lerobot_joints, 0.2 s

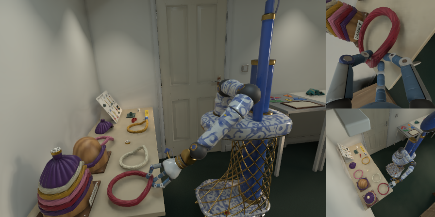R joints -84 79 -48 87 -29 14 -68, 563 371 69, 79 -13 -60, -59 10 -80, 23, tips 0 -29 148, 12 9 147, -12 8 147. Torso joints 584. Base. Camera 544 1010 610, -7 -95 -30, -99 10 -7
{"j1.pos": -84.4, "j2.pos": 79.5, "j3.pos": -47.5, "j4.pos": 86.6, "j5.pos": -28.5, "j6.pos": 14.1, "j7.pos": -67.5, "grip.pos": 16, "thumb_x.pos": 0.0, "thumb_y.pos": -29.3, "thumb_z.pos": 147.6, "index_x.pos": 11.6, "index_y.pos": 8.6, "index_z.pos": 147.1, "middle_x.pos": -12.2, "middle_y.pos": 8.3, "middle_z.pos": 147.4, "t1.pos": 584.3, "forward.pos": 0.0, "left.pos": 0.0, "turn_left.pos": 0.0}

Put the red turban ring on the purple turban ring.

{"j1.pos": -84.1, "j2.pos": 74.4, "j3.pos": -48.7, "j4.pos": 91.1, "j5.pos": -30.4, "j6.pos": 12.3, "j7.pos": -69.6, "grip.pos": 6, "thumb_x.pos": 0.0, "thumb_y.pos": -21.4, "thumb_z.pos": 145.4, "index_x.pos": 12.5, "index_y.pos": 4.5, "index_z.pos": 146.7, "middle_x.pos": -13.0, "middle_y.pos": 3.2, "middle_z.pos": 146.4, "t1.pos": 584.3, "forward.pos": -0.2, "left.pos": -0.1, "turn_left.pos": 0.0}
